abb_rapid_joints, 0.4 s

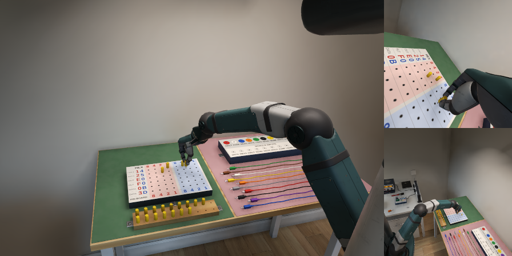R joints -34 34 82 27 0, 610 384 98, -1 0 -100, 83 55 -1, 0, tips 15 36 124, 16 57 125, 6 44 63. Torso joints 488. Camera -274 411 692, 89 -5 -45, -4 -100 3
MoveAbsJ [-33.6,34.4,81.5,27.3,0.2], vmax, fine, tool0;
g_MoveTo 0.0;
Set_thumb [15.1,36.1,124.0];
Set_index [16.2,57.4,125.5];
Set_middle [6.5,44.0,63.0];
Set_torso [487.9];

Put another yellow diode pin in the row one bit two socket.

MoveAbsJ [-32.5,41.2,73.1,28.9,0.1], vmax, fine, tool0;
Set_thumb [16.5,49.7,119.5];
Set_index [18.1,44.3,120.7];
Set_middle [6.4,44.0,62.8];
